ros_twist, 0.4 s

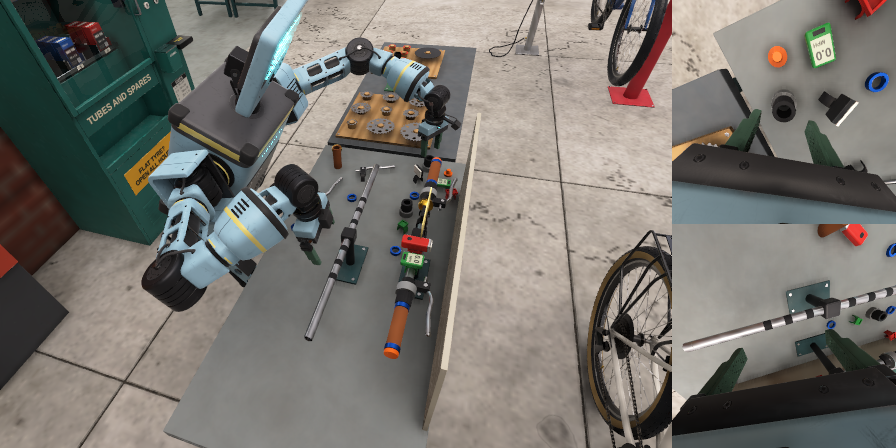R 429 -292 261, 13 18 -97, -2 98 18, 110. L 618 378 94, 0 -1 -100, -56 -83 0, 62. Base. Camera 695 -886 987, -25 65 -72, 95 30 -6

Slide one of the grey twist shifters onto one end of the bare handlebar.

right_twist: {linear: {x: -0.001, y: -0.002, z: -0.001}, angular: {x: 0.01, y: -0.01, z: -0.01}}
right_gripper: {position: 0.110}
left_twist: {linear: {x: 0.003, y: -0.001, z: -0.021}, angular: {x: -0.02, y: 0.00, z: 0.13}}
left_gripper: {position: 0.062}
cmd_vel: {linear: {x: 0.000, y: 0.000}, angular: {z: 0.000}}
